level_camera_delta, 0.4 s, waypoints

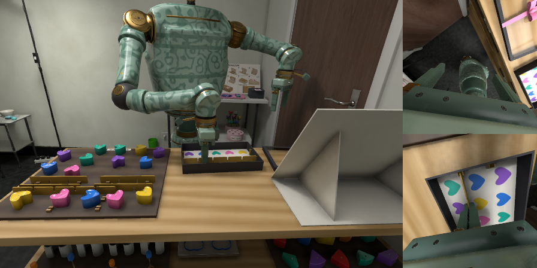R 19 341 635, 1 100 0, -12 0 99, 1. L 350 217 906, -1 100 0, -66 -1 -75, 110. Base. Camera 366, 1 37 93, 100 -2 0

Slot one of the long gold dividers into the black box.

R500502500500500500515 L500500499 B500500500
